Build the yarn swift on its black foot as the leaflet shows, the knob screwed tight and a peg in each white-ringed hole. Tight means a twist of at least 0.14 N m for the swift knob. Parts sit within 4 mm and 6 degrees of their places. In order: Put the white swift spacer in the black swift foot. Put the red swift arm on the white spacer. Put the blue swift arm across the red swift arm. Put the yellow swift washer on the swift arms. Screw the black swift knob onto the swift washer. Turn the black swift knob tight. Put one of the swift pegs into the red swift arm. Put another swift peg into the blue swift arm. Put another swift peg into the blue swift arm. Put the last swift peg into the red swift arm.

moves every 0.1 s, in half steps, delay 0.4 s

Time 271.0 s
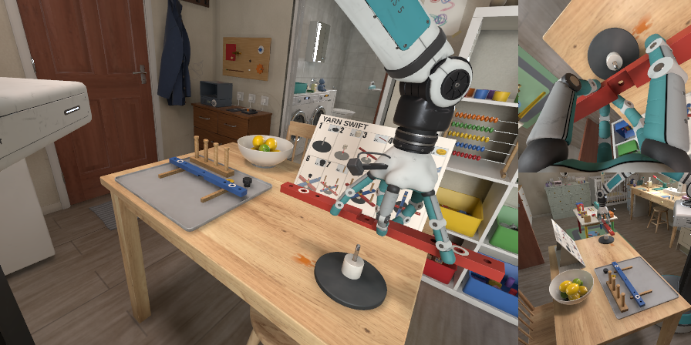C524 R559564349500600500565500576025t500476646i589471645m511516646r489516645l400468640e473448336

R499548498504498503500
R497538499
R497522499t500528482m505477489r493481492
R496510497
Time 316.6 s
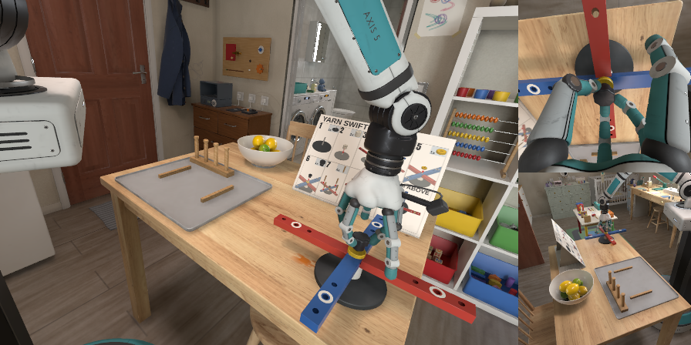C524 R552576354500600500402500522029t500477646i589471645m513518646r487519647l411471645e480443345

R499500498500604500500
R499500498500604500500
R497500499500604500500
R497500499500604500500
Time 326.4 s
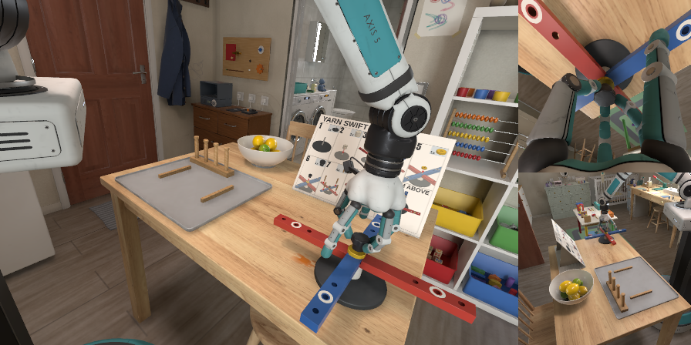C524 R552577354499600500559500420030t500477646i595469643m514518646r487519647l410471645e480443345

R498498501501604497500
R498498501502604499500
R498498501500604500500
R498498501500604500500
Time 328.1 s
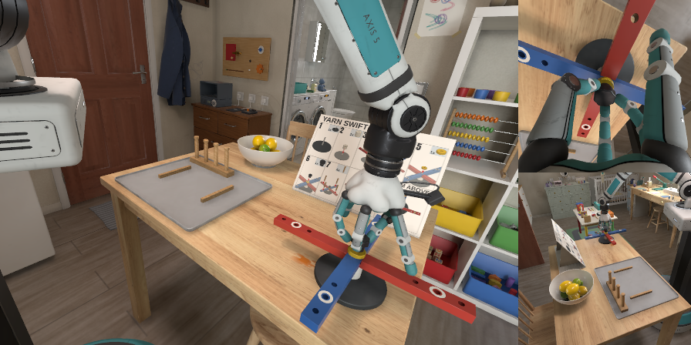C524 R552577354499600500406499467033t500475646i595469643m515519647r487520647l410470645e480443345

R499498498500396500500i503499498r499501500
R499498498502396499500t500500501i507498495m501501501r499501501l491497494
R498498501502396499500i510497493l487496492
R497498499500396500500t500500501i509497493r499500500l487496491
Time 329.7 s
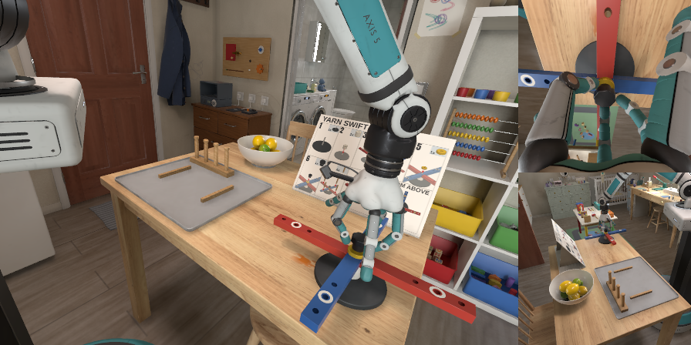C524 R552577354499600500598501521040t500472647i613464629m517522647r484523647l392465633e480443345

R497498499500398500500
R497498499500396500500
R497498499500396500500
R499498498500396500500
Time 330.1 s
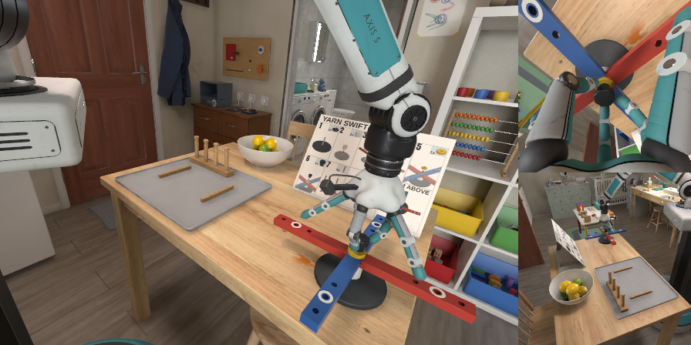C524 R552577354500600500554500584040t500472647i613464629m517522647r484523647l388464630e480443345

R500498500500396500500
R498498501500396500500
R497498499500396500500
R497498499500398500500
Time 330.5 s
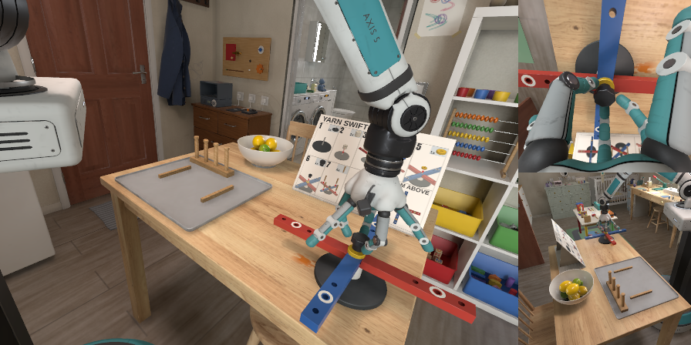C524 R552577354500600500477500597040t500472647i613464629m517522647r484523647l388464629e480443345

R499498498500398500500
R499498498500406500500
R497498499500444500500
hold
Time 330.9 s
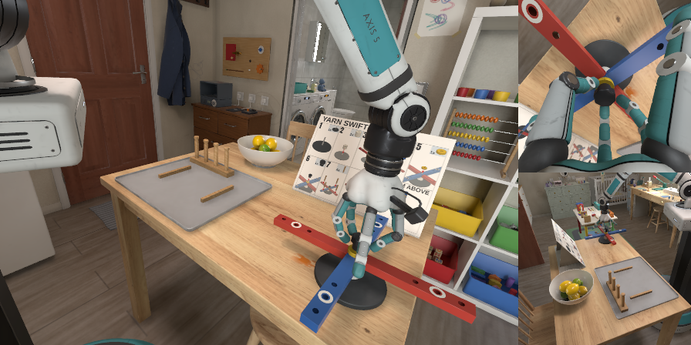C524 R552577354500600499414500552040t500472647i613464629m517522647r484523647l388464629e480443345

hold
Rt500501500m499499500
Rt500504500m497497500r502497500
Rt500505500m496496500r503496500
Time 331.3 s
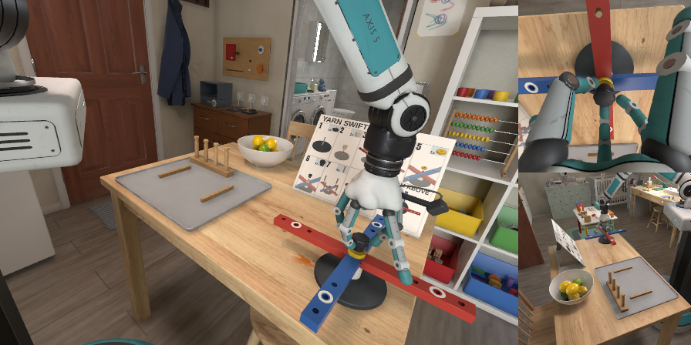C524 R552577354500600499400500510040t500472647i613464629m517522647r484523647l388464629e480443345

R499498498500502500500t500505500m496495500r503496500
R499498498500504500500t500501500m497495500r503496500
R497498499500506500500t500504498m498497498r502497498
R498500501500512500500t500509495i497500502m495493495r505493495l504501504
R500500500500544500500t500514493i494502505m493491494r507491494l506502505
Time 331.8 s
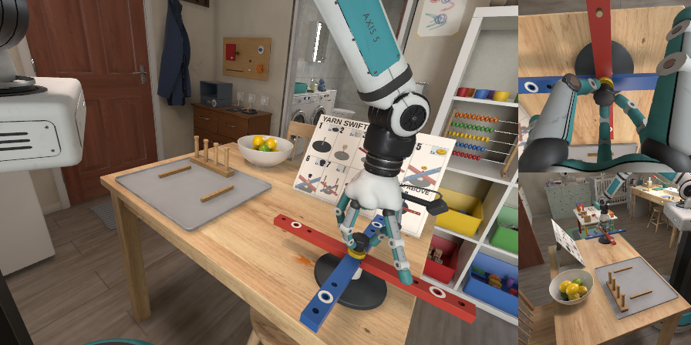C524 R552577354500600499401500511033t500476647i613464629m514520647r485520647l388464629e480443345

R499498498502580499500t500511495i492502507m494493495r505493496l506502505
R499498498502598499500i494502505m493492495r504492496l506502505
R497498499500602500500t500512494i496501503m492491494r506490495l506502505
R498498501500604500500t500514493m492490494r507489494l506502504
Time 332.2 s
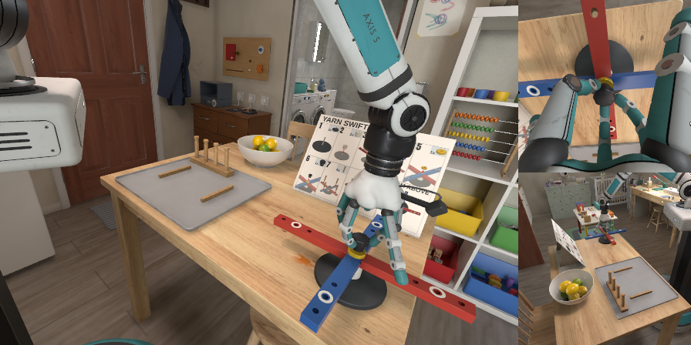C524 R552577354500600499404500527030t500477646i608465633m514518647r487519646l390464632e480443345

R500498500500604500500i498501502l506502504
R499498498500604500500l506502504
R499498498500604500500l507502504
R500498500500604500500
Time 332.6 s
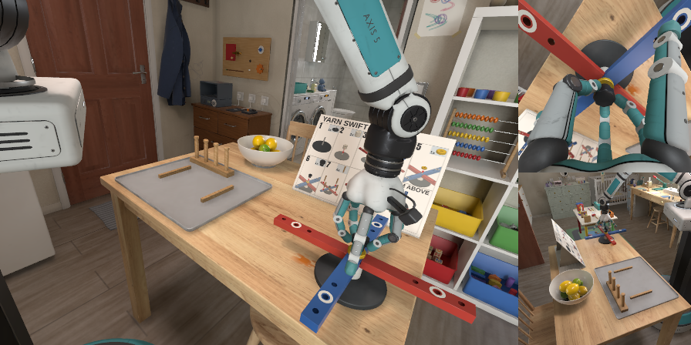C524 R552577354500600500441500581030t500477646i602467639m514519646r486519646l397466637e480443345

R500498500500604500500i501500499r506489494l505501502
R497498499499604498500m491490494l504502502
R499498498499604498500l504502502
R499498498500604500500
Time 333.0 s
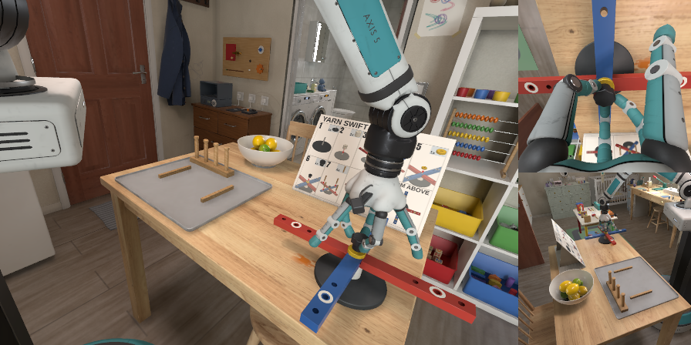C524 R552577354500600500527500596030t500478646i599468641m514518646r487519646l406469643e480443345

R499498498500604500500
R499498498500604500500
R499498498500602500500
R499498498500602500500
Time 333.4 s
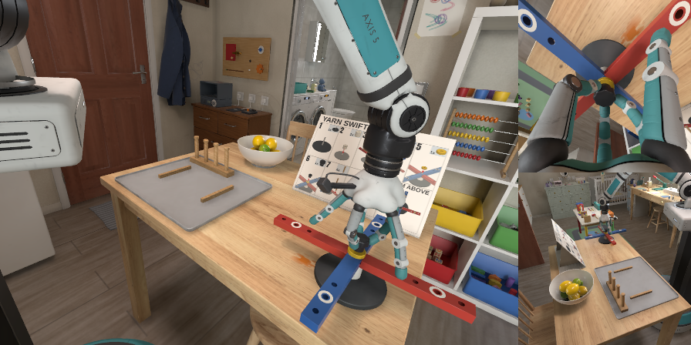C524 R552577354500600500588500548030t500478646i596469643m514519646r487519646l410471645e480443345

R499498498499604498500
R499498498499604498500
R499498498500604500500
R499498498500604500500
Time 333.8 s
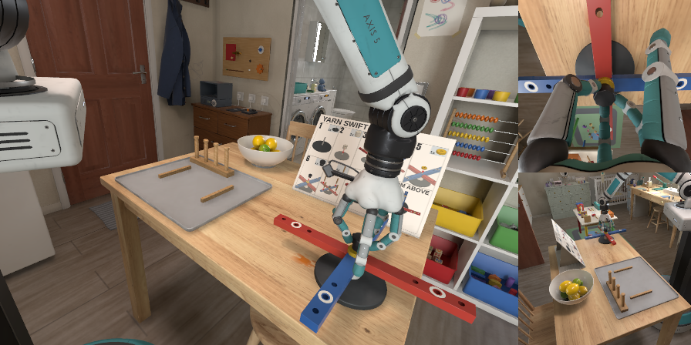C524 R552577354499600500596501471030t500477646i596469643m514519646r486519646l411471645e480443345

R497498499499604498500
R497498499499604498500
R497498499500604500500
R497498499500604500500
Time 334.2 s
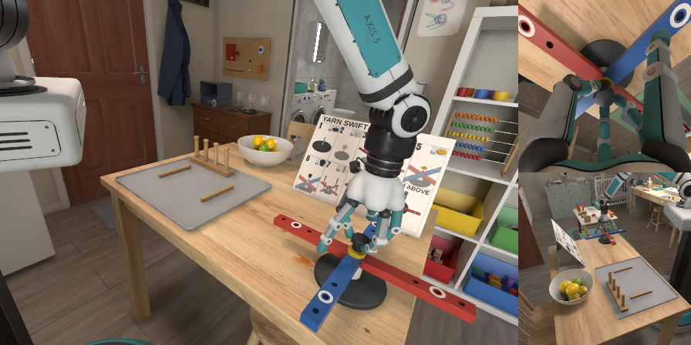C524 R552577354499600500546500411030t500477646i596469643m513519646r486519646l411471645e480443345

R497498499499604498500
R497498499499604498500
R497498499500602500500
R497498499500602500500
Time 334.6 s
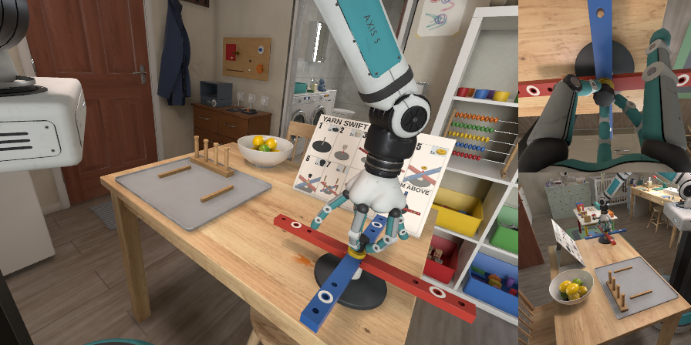C524 R552577354499600500469500405030t500478646i596469643m513519646r486519646l411471645e480443345

R497498499500572500500
R497498499500530500500
hold
hold
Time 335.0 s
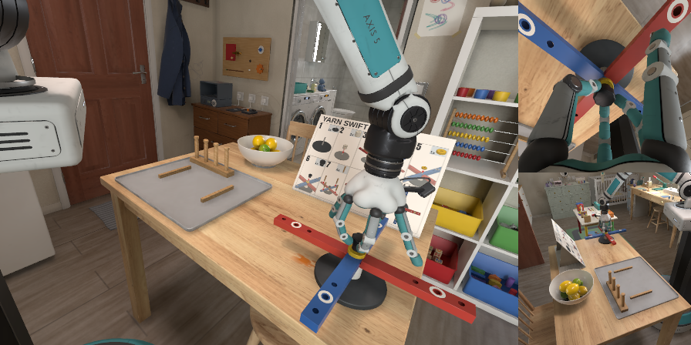C524 R552577354500600500411500455030t500477646i596469643m513519646r486519646l411471645e480443345

Rt500509496i503499498m495493496r505494497
R497498499500498500500t500502499i501500500m499498499r501498499
Rt500499500m500501500r500501500
R498498501500490500500m500501500r500501500
R498498501500452500500t500500499m500501500r500501500
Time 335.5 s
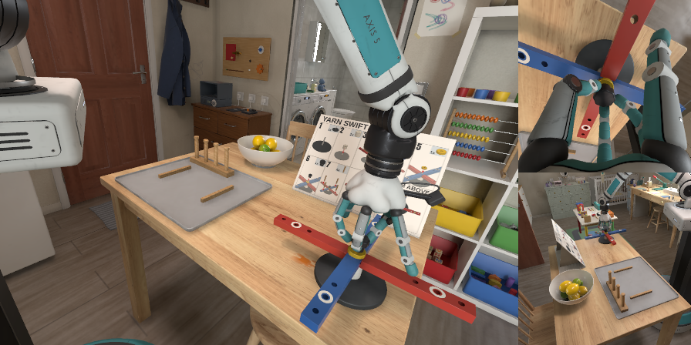C524 R552577354500600500405500467030t500477646i596469643m513519646r486519646l411471645e480443345

R499498498500416500500t500499500i499500501m501501500r499501500
R499498498500400500500t500497500i503499498m503502500r498502500l496499498
R497498499500396500500t500497500
R498498501500396500500t500498500i504498497r499501500l494498497
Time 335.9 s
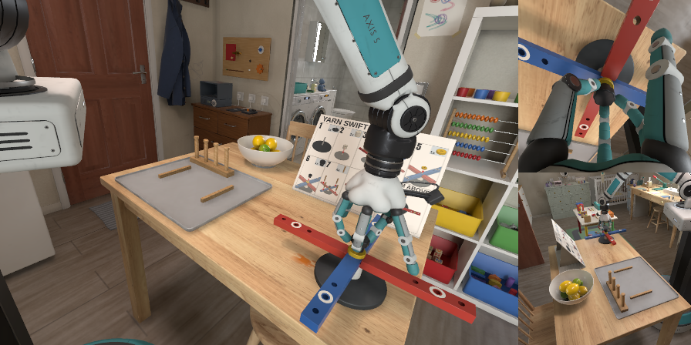C524 R552577354500600500409500459033t500475647i596470643m514520647r485520647l411471645e480443345

R500498500500396500500i509497493r500501500l488496493
R499498498501396502500i508497494l487495492
R499498498501396502500i512496490l488496491
R499498498502396499500i511496491l491497492
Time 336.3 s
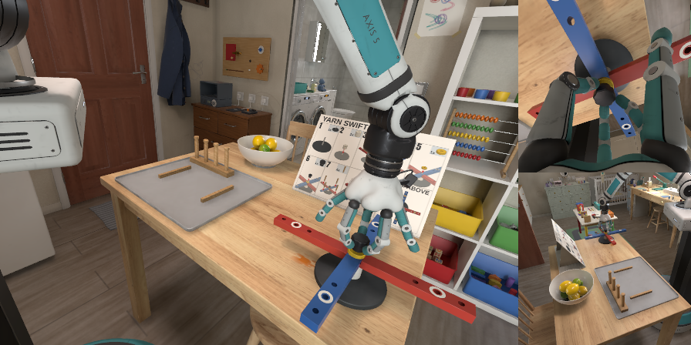C524 R552577354500600499471499404039t500472647i597469642m516522647r484522647l407470643e480443345

R497498499502396499500i508497494l496499497
R497498499500396500500l492497493
R498498501500398500500i504498496l494498494
R498498501500398500500i504499496l497499497
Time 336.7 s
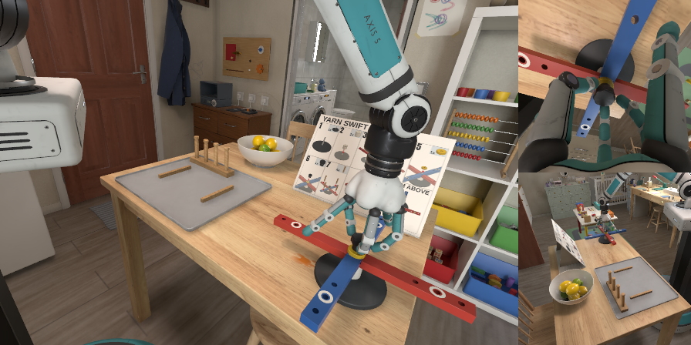C524 R552577354500600500549500413039t500472647i605466636m517522647r484522647l394466635e480443345

R499498498500396500500i503499497l498499498
R499498498500396500500l497499497
R497498499500396500500
R497498499500396500500
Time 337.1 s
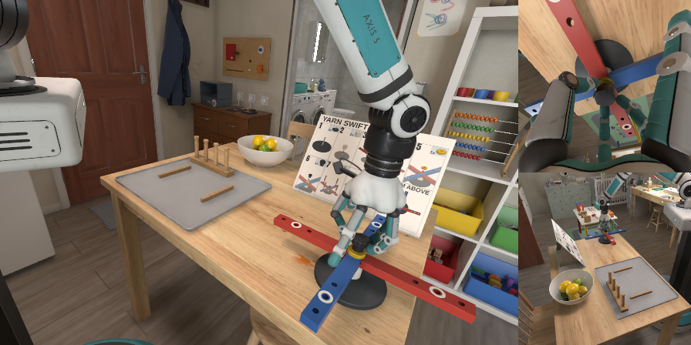C524 R552577354500600500596500473039t500472647i611464631m517522647r484522647l389464631e480443345

R498498501500396500500
R500498500500396500500
R497498499500398500500
R497498499500398500500
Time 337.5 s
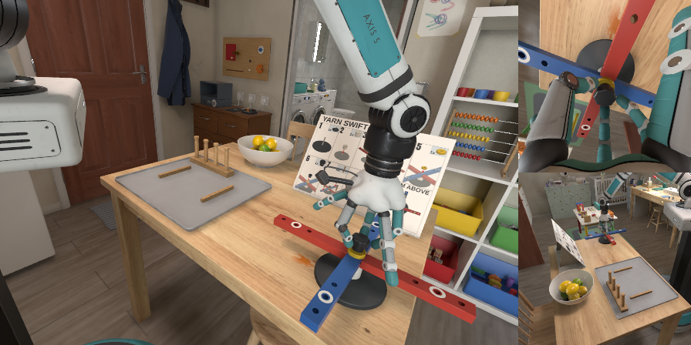C524 R552577354500600500586500551039t500472647i612463629m517522647r484522647l388464630e480443345

R499498498500396500500
R499498498500396500500
R497498499500396500500
R498498501500396500500
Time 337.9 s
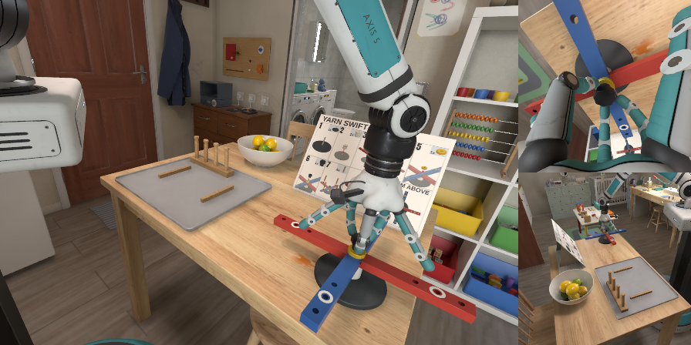C524 R552577354500600500524500597039t500472647i612463629m517522647r484522647l389464631e480443345

R498498501500396500500
R497498499500398500500
R499498498500398500500
R499498498500398500500
